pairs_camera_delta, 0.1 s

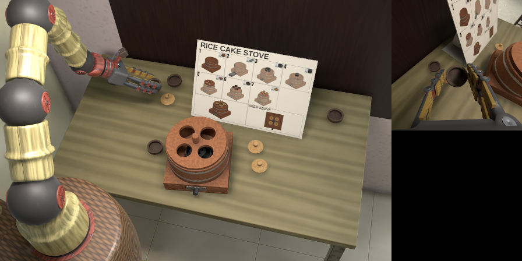R -160 -174 1790, 75 17 64, 37 69 -62, 55. Base. Camera 2368, -8 -53 -85

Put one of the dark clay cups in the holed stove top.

position x=+22 y=+17 z=-46 rotation rx=+0.2 ry=+4.8 rz=+7.0 grip=-5 | base forward=+0 left=+0 turn_left=+0.0
